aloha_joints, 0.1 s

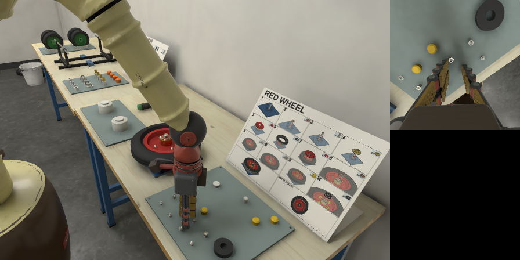R joints 9 24 17 107 0 31 7, 550 -78 30, 0 0 -100, -28 -96 0, 28. Torso joints 231. Base. Camera 461 -579 612, 18 84 -52, 98 -19 3
[0.151, 0.416, 0.303, 1.871, 0.000, 0.548, 0.128, 0.21, 0.231, 0.000, 0.000, 0.000]

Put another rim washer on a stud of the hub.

[0.152, 0.411, 0.303, 1.875, 0.002, 0.547, 0.126, 0.21, 0.231, 0.000, 0.000, 0.000]
